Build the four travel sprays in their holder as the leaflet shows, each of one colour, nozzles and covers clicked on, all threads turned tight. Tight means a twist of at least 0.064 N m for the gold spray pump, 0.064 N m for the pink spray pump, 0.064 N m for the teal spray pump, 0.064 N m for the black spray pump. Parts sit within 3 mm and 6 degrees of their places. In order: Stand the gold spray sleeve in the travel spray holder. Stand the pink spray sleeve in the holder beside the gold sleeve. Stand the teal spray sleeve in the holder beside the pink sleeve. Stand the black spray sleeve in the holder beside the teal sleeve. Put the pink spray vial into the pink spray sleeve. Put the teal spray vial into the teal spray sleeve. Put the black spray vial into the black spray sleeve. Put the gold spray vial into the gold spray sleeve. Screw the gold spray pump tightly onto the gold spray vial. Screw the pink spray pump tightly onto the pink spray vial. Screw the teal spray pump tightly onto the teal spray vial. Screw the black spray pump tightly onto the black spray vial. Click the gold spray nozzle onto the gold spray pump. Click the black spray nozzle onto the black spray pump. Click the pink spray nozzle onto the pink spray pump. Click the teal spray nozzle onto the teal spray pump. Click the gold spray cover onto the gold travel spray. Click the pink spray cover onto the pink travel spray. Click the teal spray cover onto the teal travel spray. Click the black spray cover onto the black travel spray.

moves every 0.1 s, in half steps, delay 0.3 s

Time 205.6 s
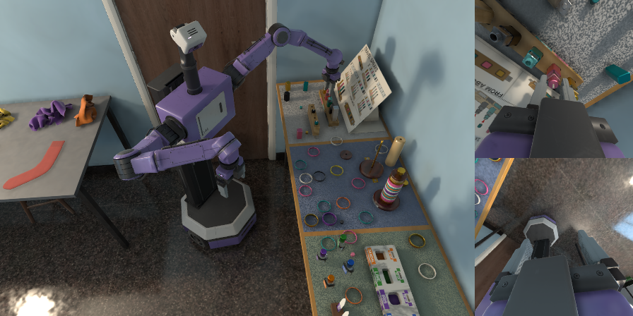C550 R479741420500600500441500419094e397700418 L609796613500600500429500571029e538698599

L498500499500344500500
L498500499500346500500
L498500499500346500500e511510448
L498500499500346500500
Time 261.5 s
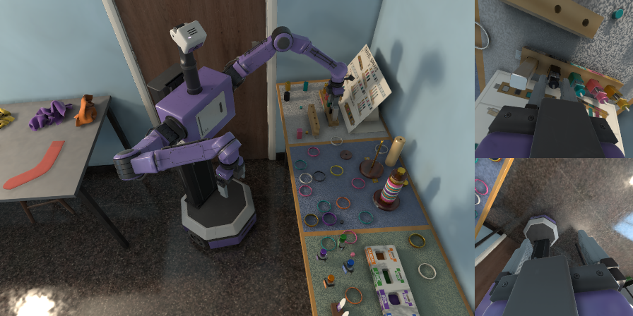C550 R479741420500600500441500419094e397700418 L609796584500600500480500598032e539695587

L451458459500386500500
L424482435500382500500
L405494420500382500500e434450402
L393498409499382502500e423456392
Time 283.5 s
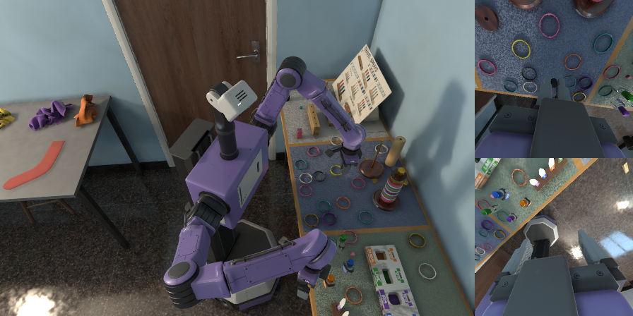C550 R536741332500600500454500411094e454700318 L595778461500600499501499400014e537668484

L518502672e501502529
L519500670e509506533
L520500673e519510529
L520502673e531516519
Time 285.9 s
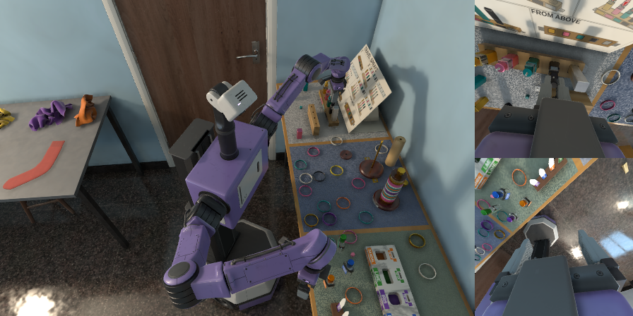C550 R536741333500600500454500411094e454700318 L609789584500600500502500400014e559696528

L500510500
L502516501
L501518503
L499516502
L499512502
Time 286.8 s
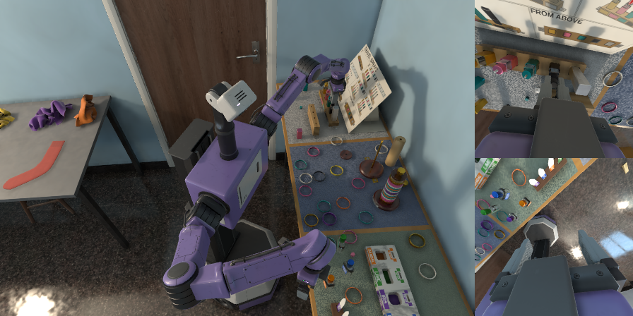C550 R535741332500600500454500411094e454700318 L609791584500600500502500400014e560698529

L502522501
L501526503
L501530503
L501534503
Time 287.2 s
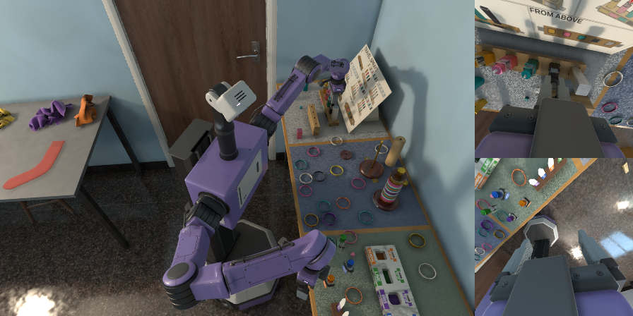C550 R535741332500600500454500411094e454700318 L609792584500600500502500400014e560698529

hold
hold
hold
L501516503
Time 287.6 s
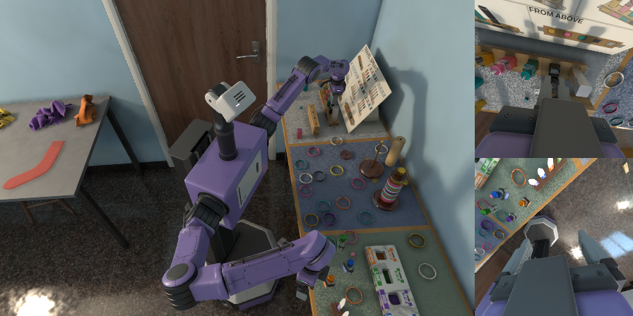C550 R535741332500600500454501411094e454700318 L609793584501600501502501400014e560699529

L499504502497500501513
L501502503
hold
hold
L497490496
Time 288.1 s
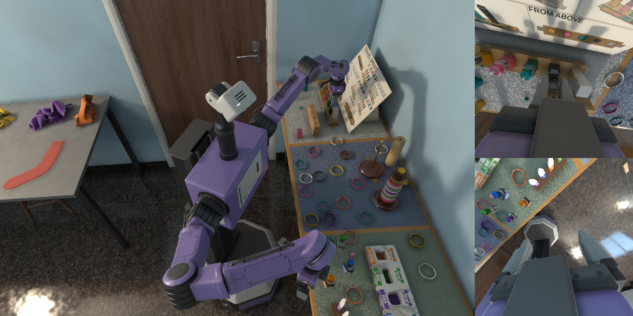C550 R536741332500600500454500411094e454700318 L609793584500600500502500400027e560698529

L499476497
L499450497
L500384487
L496320471e473424436
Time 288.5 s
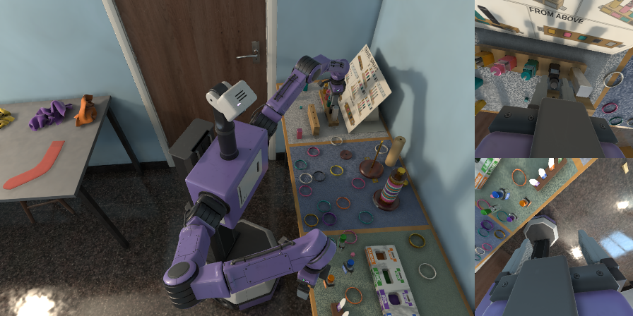C550 R536741332500600500454500411094e454700318 L609792584501600500501500400027e560698529

L496292471e475428431
L494310480e486450440
L498374490
hold
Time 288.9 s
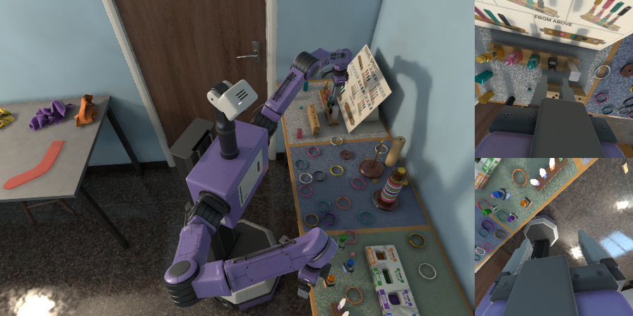C550 R536741333500600500454500411094e454700318 L609773582501600500502500400027e557691525

L501484503
hold
hold
hold
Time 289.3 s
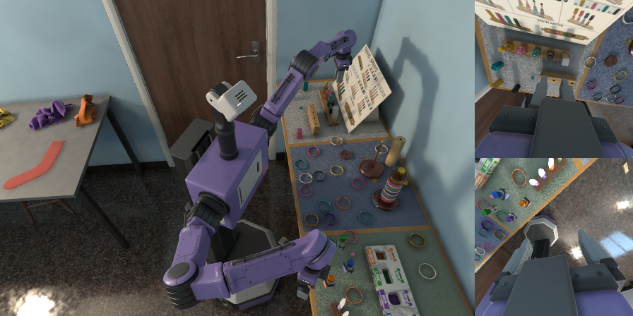C550 R536741333500600500454500411094e454700318 L609753580500600500501500400027e554684517

hold
hold
L504502495
L512502484
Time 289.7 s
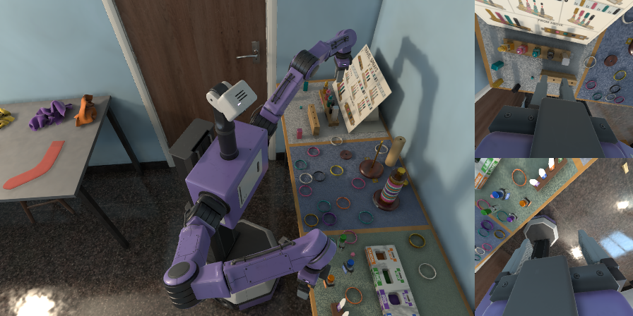C550 R536741332500600500454500411094e454700318 L609752580500600500501500400027e554684518

L524504463497500501500e502500490
L538508438496500503500e504498486
L552512414495500502500e504496482
L564514389494500504500e508494475
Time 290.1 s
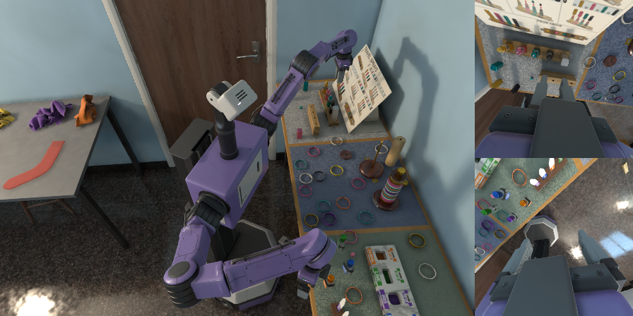C550 R536741333500600500454500411094e454700318 L610753579500600500501500400027e555684517

L571516363494498504500e507494470
L575514338493500506500e509494467
L573512313495500506500e507492461
L566510290497502507500e507492457
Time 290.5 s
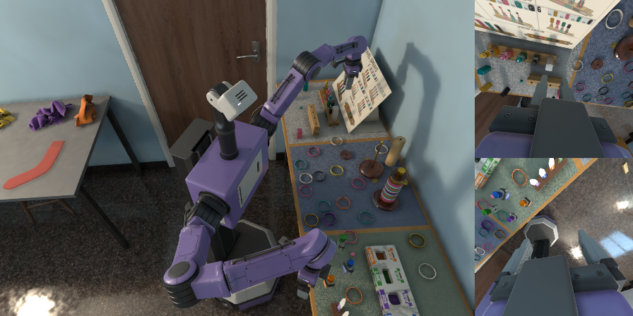C550 R536741333500600500454500411094e454700318 L620755561498600496502496400027e556683513

L556508270498502508500e505490452
L540506253499504506500e504490449
L522502240500506504500e502490445
L502500235503508504500e500492445
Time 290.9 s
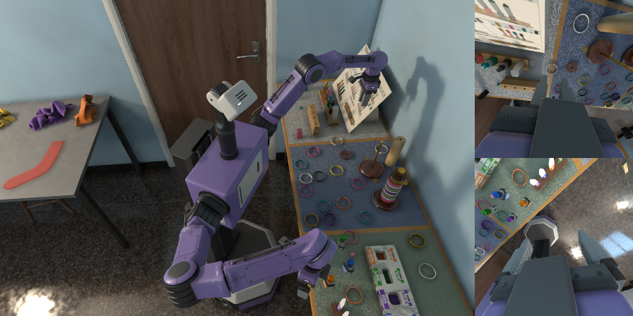C550 R536741333500600500454500411094e454700318 L631757534495600495502495400027e557682508

L480496234504508502500e498492444
L459494237504508500500e497492445
L439490245504508497500e494492446
L421488261504508495500e493494450
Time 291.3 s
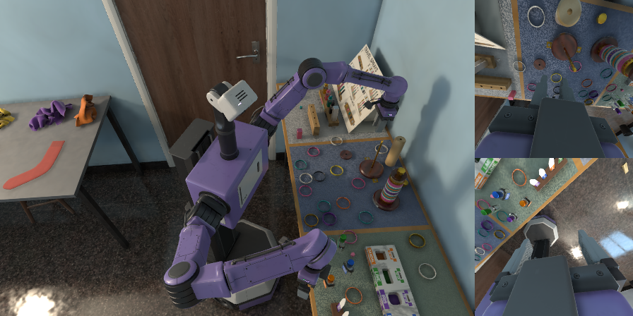C550 R536741332500600500454500411094e454700318 L634758491491600497499496400027e558681499

L406486278503508495500e492496452
L398486299501510494500e490496455
L394486321499510493500e490496460
L396486346499508493500e490498464
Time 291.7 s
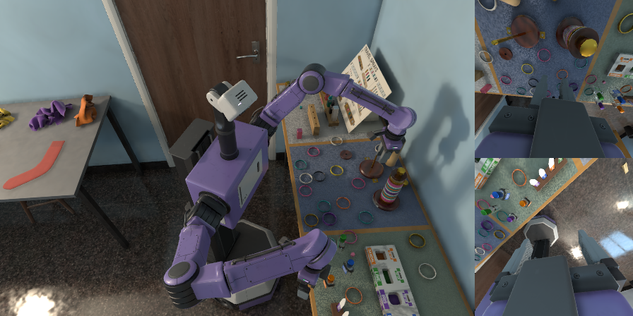C550 R536741332500600500454500411094e454700318 L624756450493600501494500400027e557679489

L402486371498506495500e491498472
L412486396496506494500e491500476
L427488421e493498483
L445492443497504496500e494500488
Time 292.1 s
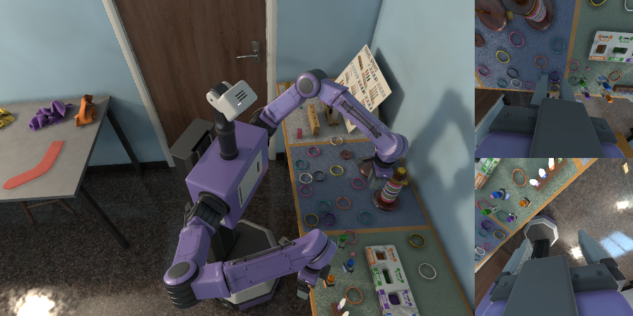C550 R536741332500600500454500411094e454700318 L605754418498600502489502401027e555679480

L464494465e499500493
hold
hold
hold
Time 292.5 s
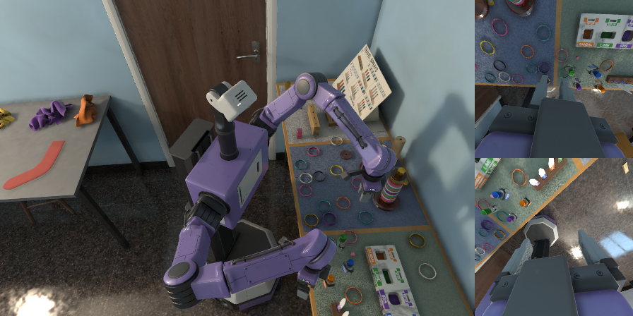C550 R536741332500600500454500411094e454700318 L595752407500600501487501401027e554679478

hold
L500554500
L500608500497500501504
L499654502
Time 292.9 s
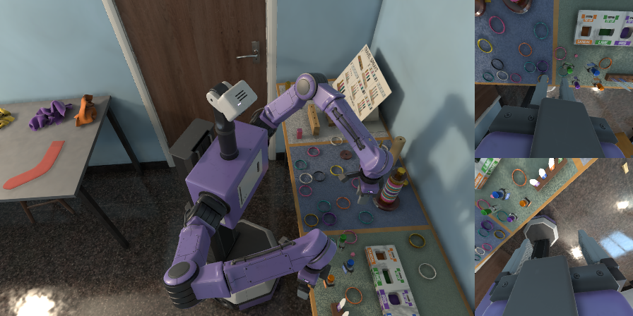C550 R536741332500600500454500411094e454700318 L594752406500600500486500401027e554679477

L499656493e538544467
L495618449e530552437
L490576400500502500500e518562407
L487564368e508574384
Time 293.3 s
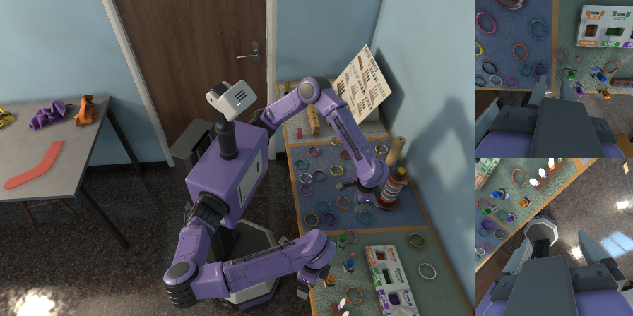C550 R536741332500600500454500411094e454700318 L594769406499600500486500401031e557681475

L486582367501504498500e507590384
L490608400
L494620437498502499500
L499614471
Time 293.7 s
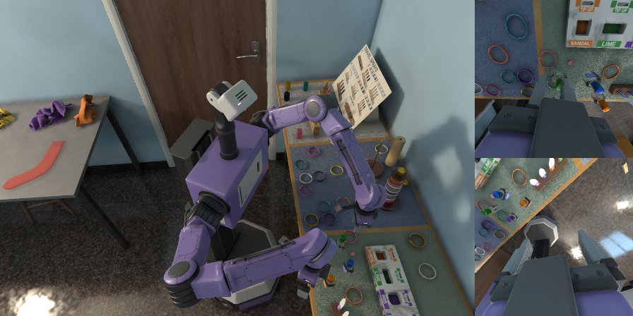C550 R536741332500600500454500411094e454700318 L592786388499600500485500401031e561695457

L499598488
L499572497
L498548499
L500526500
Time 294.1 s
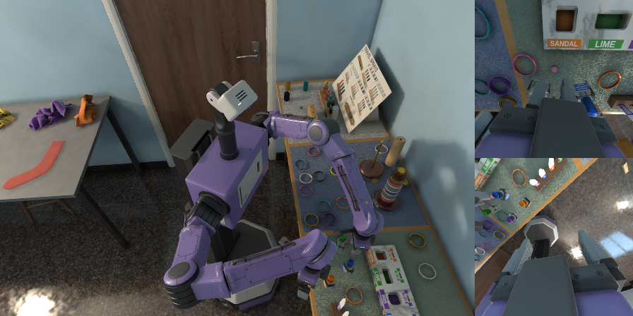C550 R536741332500600500454500411094e454700318 L591803380499600500485500401031e562706448

hold
hold
hold
L504504500
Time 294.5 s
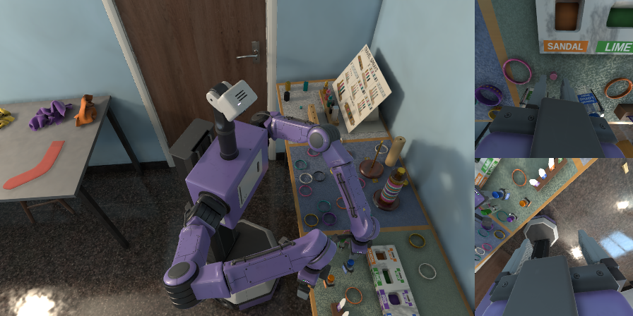C550 R536741332500600500454500411094e454700318 L591811380499600500484500401031e563712446

L509508500
L508520502
L506526501
L502526501
L500518500
